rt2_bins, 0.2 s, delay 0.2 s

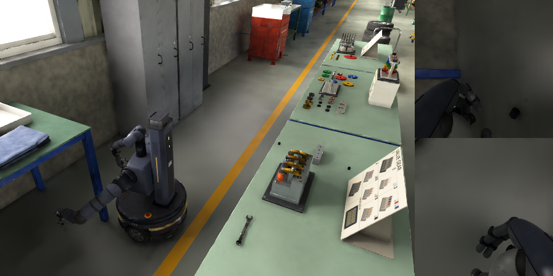R 487 -395 139, -54 -58 -60, 8 68 -73, 24, tips 15 27 124, 23 66 126, 7 66 126, -10 40 66, -21 39 59. L 641 321 58, 55 31 -78, -49 87 0, 13, tips 17 -27 106, 17 -67 108, 6 -43 75, -10 -40 66, -21 -39 59. Base. Camera -946 1449 1823, 28 -80 -53, -94 -35 3

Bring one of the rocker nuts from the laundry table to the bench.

0 128 128 128 128 128 128 193 128 128 128 128 128 128 128 128 128 128 128 128 128 128 128 128 127 120 128 128 127 221 128 128 128 128 128 128 128 128 128 128 128 128 128 128 128 128 128 128
